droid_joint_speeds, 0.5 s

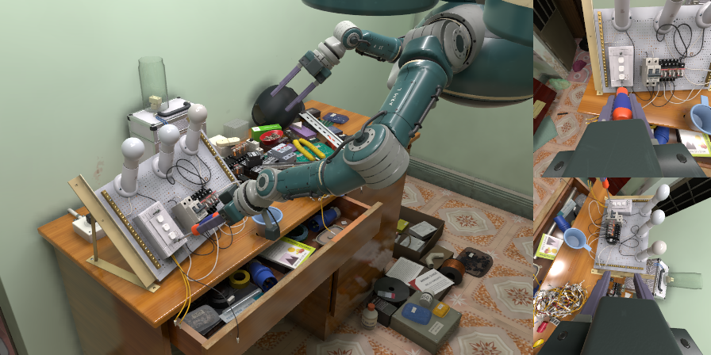R joints 52 8 -57 88 -137 65 127, 439 96 431, 43 57 -69, 75 19 63, 42. L joints -24 62 -5 89 -152 16 -136, 349 457 276, 73 13 -67, 22 -97 5, 25. Torso joints 684. Camera -317 1025 909, 56 -65 -51, -75 -66 0

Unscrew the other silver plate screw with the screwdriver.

[0.00, 0.00, 0.00, 0.00, 0.00, 0.00, 0.00, 0.47, 0.02, -0.54, 0.54, -0.02, 0.66, 0.27, 0.93, 1.00, 0.000]
